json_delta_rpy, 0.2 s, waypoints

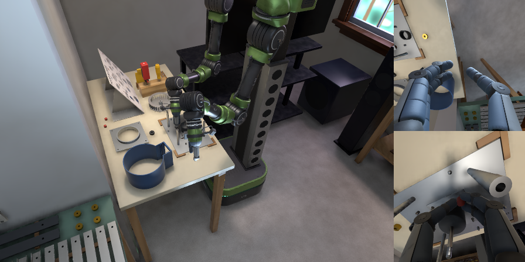R 436 42 853, 0 0 -100, -31 -95 0, 5, tips 0 -12 145, 12 10 146, -12 11 146. L 483 421 1030, 0 0 -100, 23 97 0, 25, tips 0 22 146, 12 -20 147, -12 -20 147. Base. Camera 745 1065 1867, -27 -65 -71, -92 38 1

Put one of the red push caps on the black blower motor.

{"right": {"position": {"x": 0.2, "y": -0.4, "z": -3.4}, "rotation": {"roll": -1.3, "pitch": 0.8, "yaw": 0.0}, "grip": 0.00, "thumb": {"thumb_x": 0.0, "thumb_y": 7.2, "thumb_z": -3.0}, "index": {"index_x": 0.0, "index_y": -5.8, "index_z": -2.4}, "middle": {"middle_x": 0.0, "middle_y": -6.7, "middle_z": -2.8}}, "left": {"position": {"x": -0.2, "y": 0.1, "z": 0.0}, "thumb": {"thumb_x": 0.0, "thumb_y": 0.7, "thumb_z": -0.2}, "index": {"index_x": 0.0, "index_y": 0.1, "index_z": 0.0}, "middle": {"middle_x": 0.0, "middle_y": -0.7, "middle_z": -0.1}}, "base": {"forward": -0.2, "left": 0.2, "turn_left": 0.0}}
